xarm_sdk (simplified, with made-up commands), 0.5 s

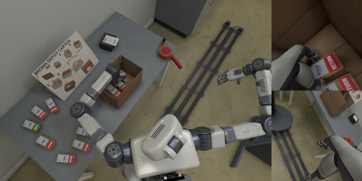R 380 -546 234, -4 -17 -98, 23 96 -17, 96, tips 15 -12 123, 21 106 124, 4 107 125, -12 107 122, -28 104 102. L 591 146 40, -22 24 -94, -64 69 33, 56, tips 15 -7 125, 24 -78 125, 6 -79 126, -10 -42 56, -22 -42 51. Base. Camera 8 160 1227, 39 -10 -92, -17 -98 3
right.set_servo_cartesian([379.6, -546.1, 233.7, -170.0, 0.0, 166.3])
right.set_gripper_position(850)
right.move_thumb(14.7, -12.5, 122.9)
right.move_index(20.8, 105.7, 124.0)
right.move_middle(4.1, 106.7, 125.3)
right.move_ring(-12.3, 106.8, 121.7)
right.move_little(-28.0, 104.3, 102.3)
left.set_servo_cartesian([591.0, 145.6, 39.8, 160.9, -0.1, -137.1])
left.set_gripper_position(500)
left.move_thumb(14.8, -7.2, 124.6)
left.move_index(24.0, -78.5, 125.4)
left.move_middle(6.4, -78.8, 125.6)
left.move_ring(-9.7, -41.8, 56.3)
left.move_little(-22.0, -41.8, 51.1)
base.move(0.0, 0.0, 0.0)

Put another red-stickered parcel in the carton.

right.set_servo_cartesian([379.5, -546.1, 233.7, -170.0, 0.0, 166.3])
right.move_thumb(14.7, -12.6, 123.3)
right.move_index(20.7, 106.1, 124.6)
right.move_middle(4.0, 107.0, 125.3)
right.move_little(-28.6, 104.2, 102.5)
left.set_servo_cartesian([591.0, 145.6, 40.2, 160.9, -0.1, -137.1])
left.set_gripper_position(721)
left.move_thumb(14.7, 1.4, 123.9)
left.move_index(24.0, -94.8, 125.4)
left.move_middle(6.4, -95.2, 125.5)
left.move_ring(-9.6, -40.4, 64.0)
left.move_little(-20.8, -39.3, 57.5)
